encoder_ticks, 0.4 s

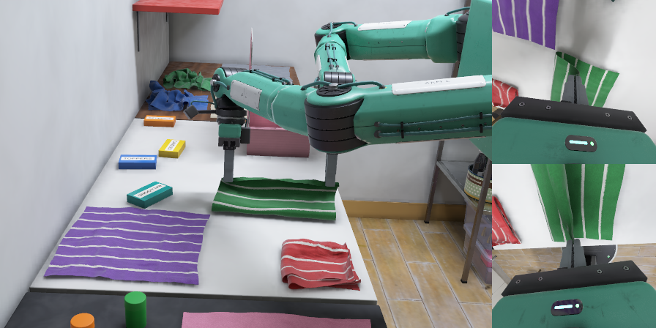R joints 77 43 -95 128 75 -72 87, 416 -93 68, 0 24 -97, -1 -97 -24, 2. L joints 78 -8 -88 55 72 -99 63, 646 -96 66, 0 24 -97, 0 -97 -24, 2. Torso joints 617. Base. Camera 612 1064 570, 0 -93 -38, -100 -1 4
2927,2535,968,3508,2897,1234,3036,2,2940,1959,1048,2672,2867,927,2759,2,617,0,0,2048

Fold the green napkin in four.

2923,2541,968,3506,2898,1240,3028,0,2939,1952,1044,2664,2863,927,2759,0,617,0,0,2048
